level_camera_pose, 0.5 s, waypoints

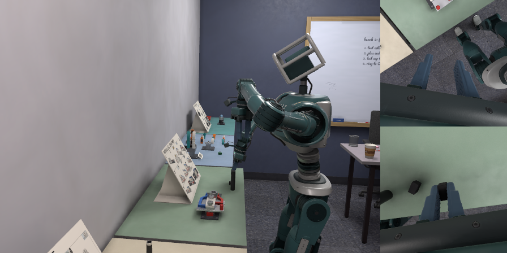R 258 639 1941, -27 96 1, 9 1 100, 13. L 227 315 1431, 0 100 0, 80 0 60, 36. Base. Camera 703, 0 19 98, 100 -1 0
R565660735473596501509501600013 L557579608500600500580500560036 B500500500

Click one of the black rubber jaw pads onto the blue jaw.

R549647705476596486453501588000
